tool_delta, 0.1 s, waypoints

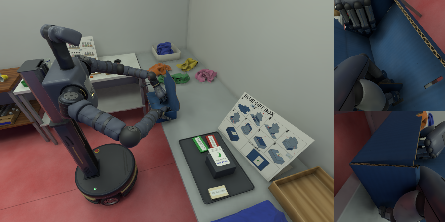R 4 841 885, 66 73 19, -27 -1 96, 15, tips 15 31 125, 21 61 125, 4 60 125, -12 61 121, -27 63 109. L -48 846 1078, 26 94 20, -39 -8 92, 0, tips 19 -36 124, 21 -48 125, 4 -44 123, -11 -42 119, -25 -49 109. Base. Camera 867, -1 66 75, 100 2 0

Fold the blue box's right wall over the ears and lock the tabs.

R500498503500500500496t499504499i500501500m500500500r500500500l500500500 L498498503499502500500t502465481i497520490m501507495r500500500l495499500 B500500500
